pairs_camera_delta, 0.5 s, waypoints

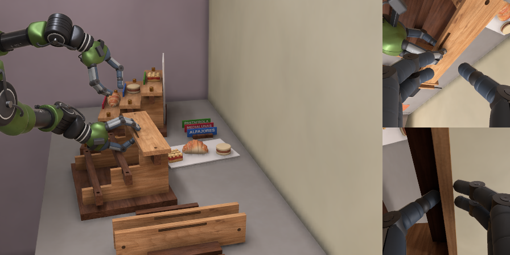R -174 17 1523, 95 -10 29, 2 -93 -36, 16, tips 0 -16 144, 12 18 146, -12 18 146. L -242 -123 1523, 44 87 21, 70 -48 53, 30, tips 0 24 145, 12 -23 147, -12 -23 147. Base. Camera 753, 0 -93 -37

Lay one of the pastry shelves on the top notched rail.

R: position x=-16 y=+1 z=-7 rotation rx=+0.0 ry=+0.0 rz=+0.0 grip=+4 thumb thumb_x=+0 thumb_y=-4 thumb_z=+1 index index_x=+0 index_y=+1 index_z=+0 middle middle_x=+0 middle_y=+1 middle_z=+0 | L: position x=+0 y=+0 z=+0 rotation rx=+0.0 ry=+0.0 rz=+0.0 grip=+1 thumb thumb_x=+0 thumb_y=+0 thumb_z=+0 index index_x=+0 index_y=+0 index_z=+0 middle middle_x=+0 middle_y=+0 middle_z=+0 | base forward=+0 left=+0 turn_left=+0.0
